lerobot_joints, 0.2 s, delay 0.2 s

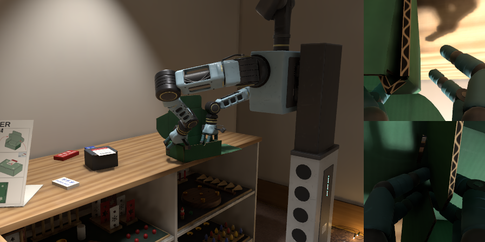R joints 69 30 -98 86 76 -65 -34, 469 -90 776, 0 12 -99, -4 99 12, 0, tips 18 1 127, 19 15 130, -19 7 127, -19 -10 127. L joints 80 41 -119 106 22 -48 0, 530 128 811, 62 -14 -77, 22 98 0, 90, tips 18 27 131, 19 -80 122, -19 -38 132, -19 14 131. Torso joints 708. Base. Camera -527 1220 1230, 66 -73 -18, -74 -67 0
{"right_j1.pos": 68.9, "right_j2.pos": 30.3, "right_j3.pos": -97.7, "right_j4.pos": 86.3, "right_j5.pos": 75.6, "right_j6.pos": -65.2, "right_j7.pos": -33.5, "right_grip.pos": 0, "right_thumb_x.pos": 17.9, "right_thumb_y.pos": 0.9, "right_thumb_z.pos": 126.6, "right_index_x.pos": 18.6, "right_index_y.pos": 14.9, "right_index_z.pos": 129.9, "right_middle_x.pos": -18.6, "right_middle_y.pos": 6.9, "right_middle_z.pos": 126.7, "right_ring_x.pos": -18.6, "right_ring_y.pos": -10.1, "right_ring_z.pos": 126.8, "left_j1.pos": 80.4, "left_j2.pos": 40.7, "left_j3.pos": -119.0, "left_j4.pos": 106.2, "left_j5.pos": 22.4, "left_j6.pos": -47.9, "left_j7.pos": 0.4, "left_grip.pos": 81, "left_thumb_x.pos": 18.4, "left_thumb_y.pos": 26.6, "left_thumb_z.pos": 131.2, "left_index_x.pos": 18.6, "left_index_y.pos": -79.8, "left_index_z.pos": 122.4, "left_middle_x.pos": -18.6, "left_middle_y.pos": -37.5, "left_middle_z.pos": 131.7, "left_ring_x.pos": -18.6, "left_ring_y.pos": 13.9, "left_ring_z.pos": 131.2, "t1.pos": 707.8, "forward.pos": 0.0, "left.pos": 0.0, "turn_left.pos": 0.0}

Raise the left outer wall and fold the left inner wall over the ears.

{"right_j1.pos": 68.6, "right_j2.pos": 30.0, "right_j3.pos": -97.9, "right_j4.pos": 85.9, "right_j5.pos": 75.7, "right_j6.pos": -65.1, "right_j7.pos": -33.9, "right_grip.pos": 0, "right_thumb_x.pos": 18.3, "right_thumb_y.pos": 7.1, "right_thumb_z.pos": 123.3, "right_index_x.pos": 18.6, "right_index_y.pos": 4.4, "right_index_z.pos": 126.3, "right_middle_x.pos": -18.6, "right_middle_y.pos": -1.2, "right_middle_z.pos": 123.0, "right_ring_x.pos": -18.6, "right_ring_y.pos": -3.3, "right_ring_z.pos": 124.2, "left_j1.pos": 80.8, "left_j2.pos": 42.1, "left_j3.pos": -119.2, "left_j4.pos": 106.2, "left_j5.pos": 22.6, "left_j6.pos": -46.9, "left_j7.pos": -0.4, "left_grip.pos": 86, "left_thumb_x.pos": 18.4, "left_thumb_y.pos": 26.7, "left_thumb_z.pos": 131.2, "left_index_x.pos": 18.6, "left_index_y.pos": -85.7, "left_index_z.pos": 119.7, "left_middle_x.pos": -18.6, "left_middle_y.pos": -30.5, "left_middle_z.pos": 132.0, "left_ring_x.pos": -18.6, "left_ring_y.pos": 13.4, "left_ring_z.pos": 131.2, "t1.pos": 707.6, "forward.pos": 0.0, "left.pos": 0.0, "turn_left.pos": 0.0}
